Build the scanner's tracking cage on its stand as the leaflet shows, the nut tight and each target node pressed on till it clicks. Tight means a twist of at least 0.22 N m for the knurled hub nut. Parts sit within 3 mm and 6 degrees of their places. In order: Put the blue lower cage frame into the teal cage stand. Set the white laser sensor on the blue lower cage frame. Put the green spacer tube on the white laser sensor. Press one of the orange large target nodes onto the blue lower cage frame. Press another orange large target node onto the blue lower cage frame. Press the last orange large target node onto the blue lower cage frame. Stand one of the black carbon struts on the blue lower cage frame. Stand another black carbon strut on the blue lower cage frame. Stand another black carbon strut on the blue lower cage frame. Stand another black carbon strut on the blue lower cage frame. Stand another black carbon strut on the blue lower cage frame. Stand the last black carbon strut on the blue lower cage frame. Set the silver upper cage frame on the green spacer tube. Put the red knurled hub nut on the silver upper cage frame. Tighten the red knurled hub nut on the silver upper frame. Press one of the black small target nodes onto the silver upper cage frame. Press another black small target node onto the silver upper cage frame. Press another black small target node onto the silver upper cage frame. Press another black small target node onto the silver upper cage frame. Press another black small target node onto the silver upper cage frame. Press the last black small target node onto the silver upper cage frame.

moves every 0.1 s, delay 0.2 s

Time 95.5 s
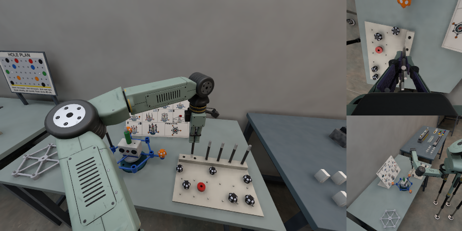C534 R521597355500600501497499600009e445546311

R448491482
R445491487499499501500
R444491491499498500500
R444491494
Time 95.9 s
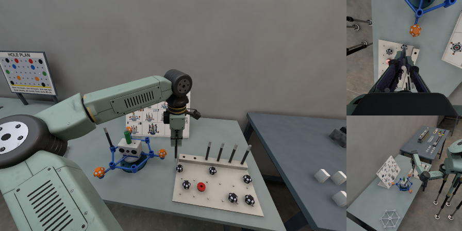C534 R500593345500600501496499600009e429546295

R444490495500499501500
R445491497500499501500
R443491498499498501500
R444492499499498501500e490503473
